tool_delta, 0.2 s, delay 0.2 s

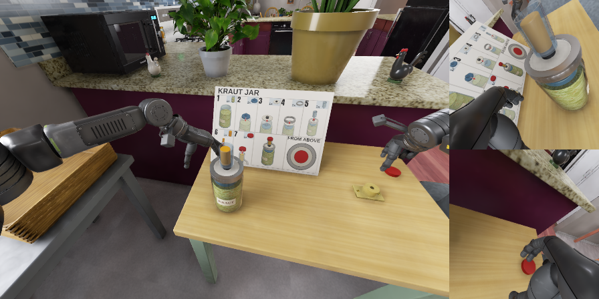R 539 433 418, -1 100 0, 66 1 75, 62, tips 15 8 124, 24 85 126, 6 85 125, -10 40 66, -21 39 60. L -83 403 410, 0 100 -1, -95 -1 -32, 96, tips 15 12 123, 21 -106 124, 4 -106 125, -13 -106 122, -28 -105 102. Base. Camera 510, -2 65 76, 100 3 0

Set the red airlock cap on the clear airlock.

R457553526500500507500t500500500i500500500m500500500l500500500 L500500500t500500500i500500500m500500500r500500500l500500500
